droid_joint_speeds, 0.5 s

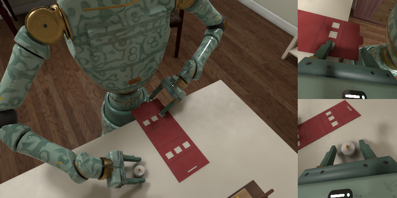R joints 43 51 -64 97 -87 41 -73, 466 -136 820, 22 79 -57, 96 -27 0, 66. L joints 1 50 -47 130 -129 45 -58, 238 62 814, 7 -82 -57, -100 -8 -1, 84. Torso joints 319. Base. Camera 721 -227 1594, -54 27 -80, 46 89 0

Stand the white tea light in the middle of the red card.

[0.00, 0.00, 0.00, 0.00, 0.00, 0.00, -0.01, 0.58, 0.00, 0.00, 0.00, -0.01, 0.04, -0.01, -0.02, 0.38, 0.000, 0.000, 0.000, 0.000]
